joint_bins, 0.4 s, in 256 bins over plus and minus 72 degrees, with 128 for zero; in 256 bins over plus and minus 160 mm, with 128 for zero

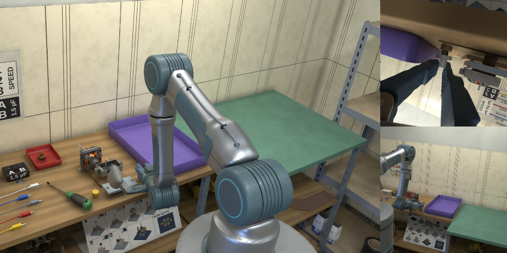R joints 25 69 124 9 -88 2, 544 -281 51, 80 -54 -27, 56 83 0, 12. Torso joints 261. Camera -208 717 930, 44 -76 -48, -82 -55 12

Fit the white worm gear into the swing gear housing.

128 125 130 128 129 128 0 128
